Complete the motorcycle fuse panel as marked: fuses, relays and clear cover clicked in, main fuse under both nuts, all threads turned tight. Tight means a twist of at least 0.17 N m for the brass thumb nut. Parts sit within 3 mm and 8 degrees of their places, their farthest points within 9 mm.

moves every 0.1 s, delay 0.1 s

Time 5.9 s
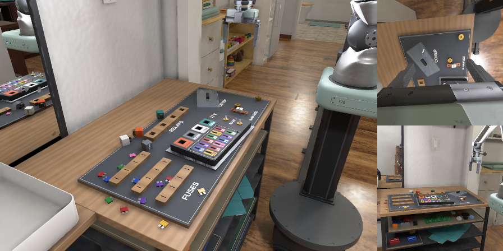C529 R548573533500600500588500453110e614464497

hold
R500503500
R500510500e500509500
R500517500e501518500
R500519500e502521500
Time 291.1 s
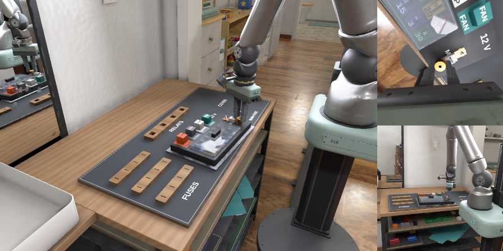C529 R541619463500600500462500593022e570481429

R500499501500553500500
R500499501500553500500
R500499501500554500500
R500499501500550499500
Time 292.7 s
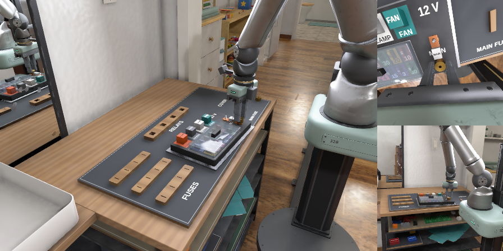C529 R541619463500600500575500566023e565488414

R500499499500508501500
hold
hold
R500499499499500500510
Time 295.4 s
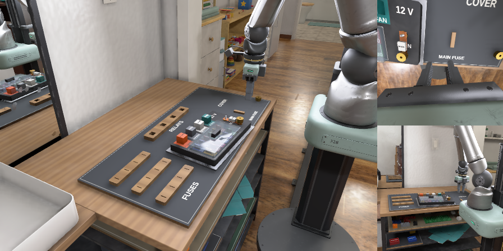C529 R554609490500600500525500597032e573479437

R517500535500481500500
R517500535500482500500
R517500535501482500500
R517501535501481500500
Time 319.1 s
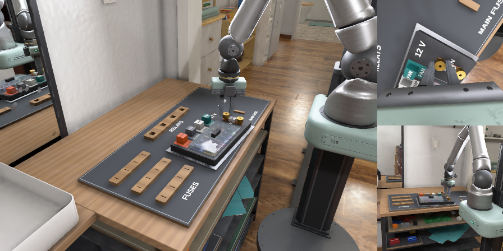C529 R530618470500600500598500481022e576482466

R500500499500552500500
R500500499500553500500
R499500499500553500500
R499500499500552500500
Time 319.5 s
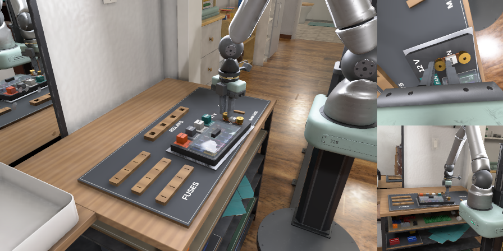C529 R531618470500600500553500415022e574481459

R499500500500552500500e496500488
R499500500500553500500
R499500500500553500500
R499500500500552500500
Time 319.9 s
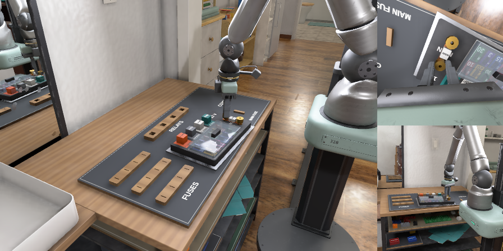C529 R531618470500600500474500403022e572481453

R499500500500552500500
R499500500500553500500
R499500500500553500500
R500500500500553500500
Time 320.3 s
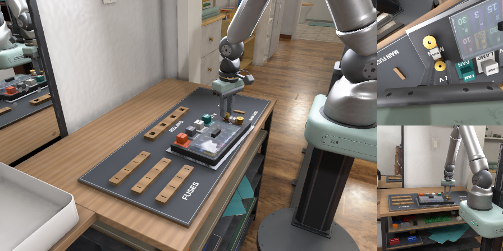C529 R530618470500600500408500461022e569481446

R500500500500552500500
R500501500500552500500e494503486
R500501500500553500500
R500501500500553500500
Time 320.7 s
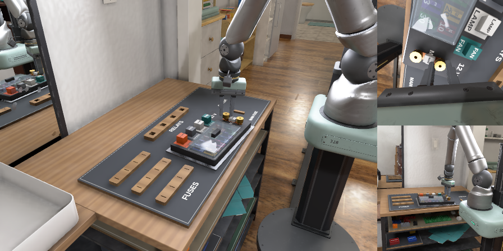C529 R530618470500600500405500531022e567483439

R500501500500553499500
R500501500500552499500
R500501500500552500500
R500501500500553500500e494507483
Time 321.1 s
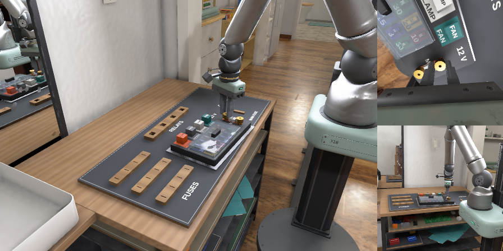C529 R530618470500600500467500594022e563485430

R500501500500553500500
R500501500500553500500
R500501500500552500500
R500501500500552500500
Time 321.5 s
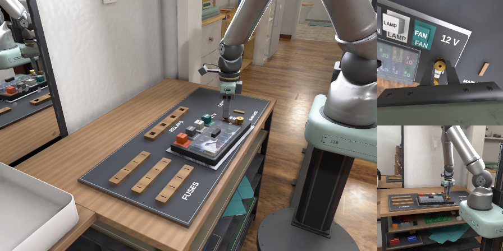C529 R530618470500600500537500593022e560489422

R500501499500549500500
R500501499500530500500
R500501499500510500500
hold
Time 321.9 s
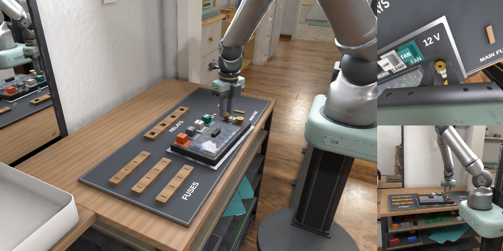C529 R530618470500600500581500558022e558493416

hold
R500501499500499500510
R500501499500499500508
hold
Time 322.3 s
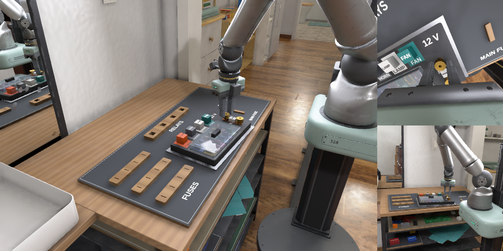C529 R530619470500600500581500558032e558493416

hold
R500500500500488500500
R500499500500467500500
R500499501500452500500e507487522
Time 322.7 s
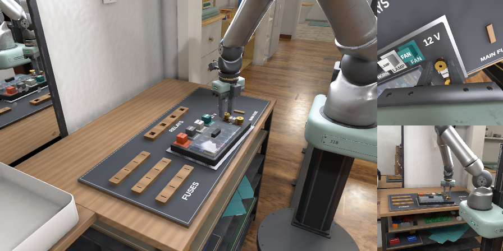C529 R530619470500600500565500576030e559491418

R501500500500448500500
R500500500500448500500
R500500500500449500500
R500500500500449500500
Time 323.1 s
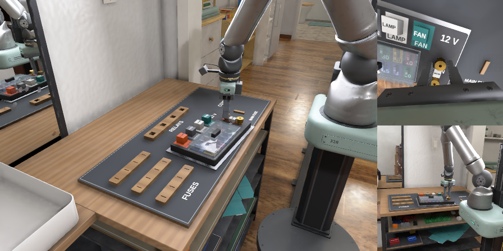C529 R530619470500600500491500600030e562486428

R500500500500448500500
R500499500500448499500
R500499500500448499500
R500500500499448500500e508494522
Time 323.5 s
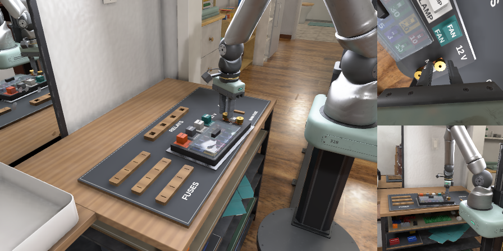C529 R530618470500600500429500570030e565484435

R500500500499448500500
R500500500500449500500
R500500499500449500500
R500500501500448500500
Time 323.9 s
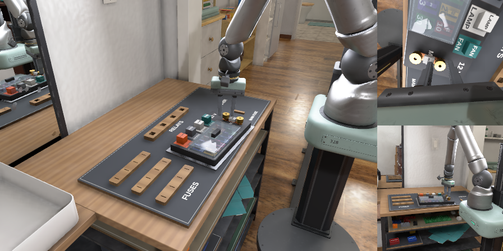C529 R530619470500600500400500498030e568482444

R500500501500448500500
R500500500500449500500
R500500500500449500500
R500500500500448500500
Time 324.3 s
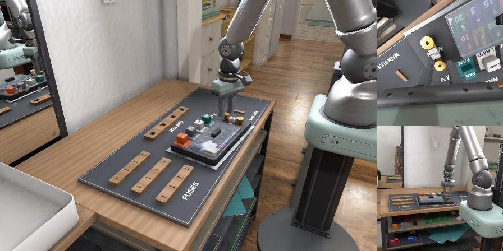C529 R530618470500600500432500427030e571481450

R500500500500448500500
R500500500500449500500
R500500500500449500500
R500500500500448499500e505500519
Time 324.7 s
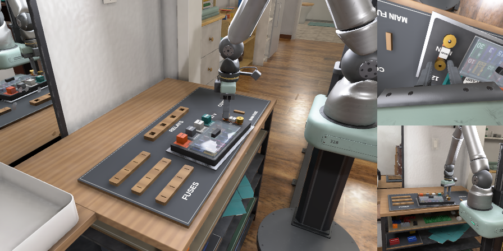C529 R530618470500600500505500400030e573481457

R501500500500448499500
R500500500500449500500
R500500499500449500500
R500500500500448500500
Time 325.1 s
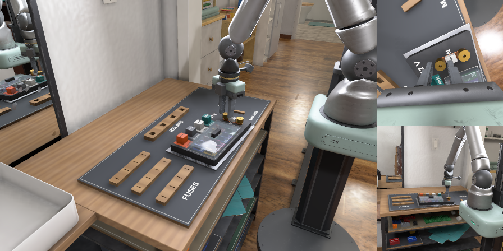C529 R530618470500600500575500434030e575481464

R500501500499448500500
R500501500499449500500
R500500500500449500500
R500499500500448500500
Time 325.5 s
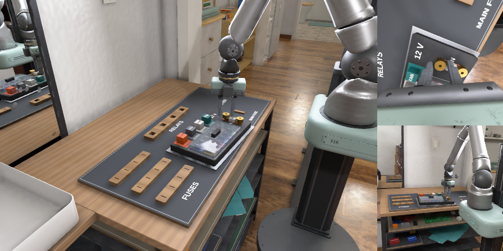C529 R530619470500600500600500508030e577483471

R500500500500448500500
R500500500500448500500
R500500500500449500500
R500500500500461500500
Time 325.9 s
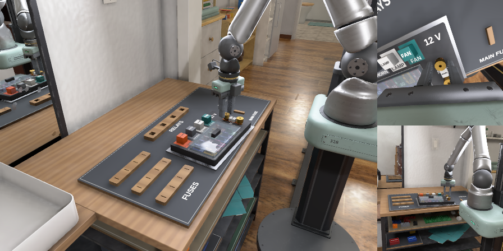C529 R530618470500600500563500578030e580485479

R500500500500482500500
R500500500500495500500
hold
hold
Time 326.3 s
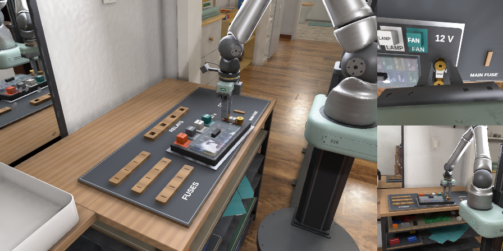C529 R530618470500600500540499592030e580485480

R500500500500501500470
hold
hold
hold
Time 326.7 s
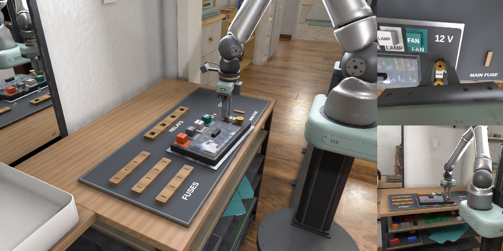C529 R530618470500600500541499591022e580485480

R500500500500512500500
R500500500500534500500
R500500499500548500500
R500501499500553500500
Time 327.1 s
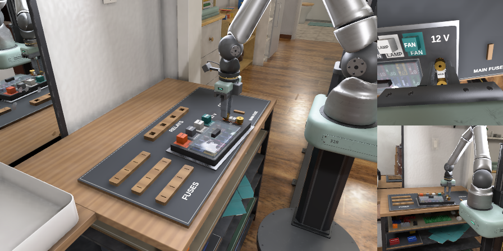C529 R530618470500600500569499572022e579484476

R500501499500553501500e496496485
R500501499500553501500
R500501499500553500500
R500501499500552500500
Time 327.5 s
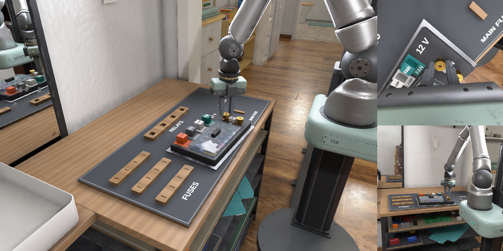C529 R530618470500600500600500498022e577482468

R500501499500552500500
R500501499500553500500
R500501499500553500500
R499501499500553500500
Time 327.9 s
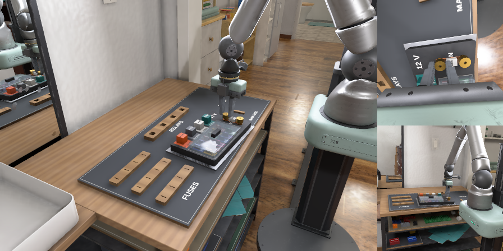C529 R531618470500600500567500426022e574481461

R499501499500553500500
R499501500500553500500
R499501500500553500500
R499501500500553500500
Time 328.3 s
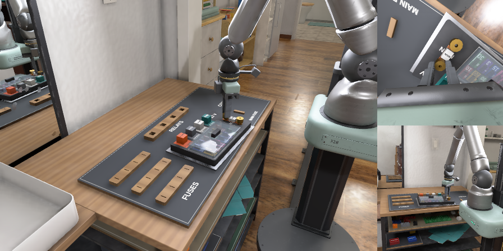C529 R531619470500600500492500400022e572481454

R499501500500553500500
R499501500500553500500
R499501500500553500500
R499501500500553500500e495502487
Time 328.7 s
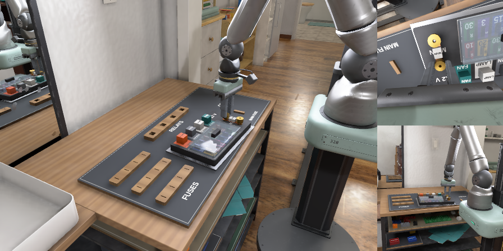C529 R531619470500600500422500438022e569481447

R499501500500553500500
R500501500500553500500
R500501500500553500500
R500501500500553500500
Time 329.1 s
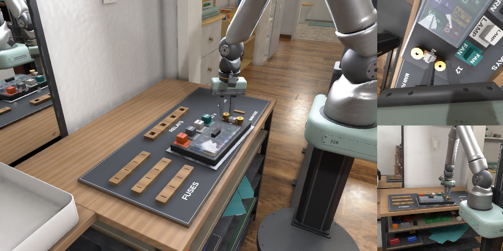C529 R530619470500600500401500514022e567483441

R500501500500553500500
R500501500500553499500
R500501500500552499500
R500501500500552500500e493506483
